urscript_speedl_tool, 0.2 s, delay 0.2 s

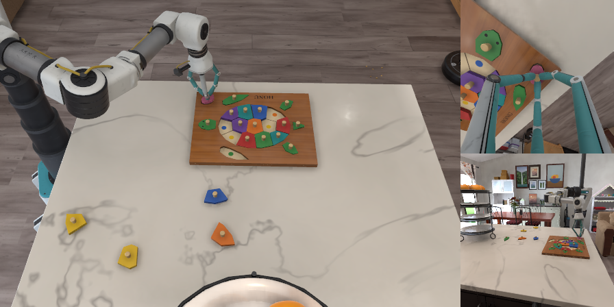R -84 970 979, 8 99 9, -10 -8 99, 7, tips 0 -10 197, 8 5 198, -8 5 198. Base. Camera 1013, 0 80 60, 100 0 0

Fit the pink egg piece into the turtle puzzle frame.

speedl(in_tool([0.010, -0.004, 0.008, 0.09, 0.15, 0.00]), a=5)
rq_move(201)
set_thumb([0.000, 0.000, 0.000])
set_index([0.000, 0.000, 0.000])
set_middle([0.000, 0.000, 0.000])
set_base([0.000, 0.000, 0.00])
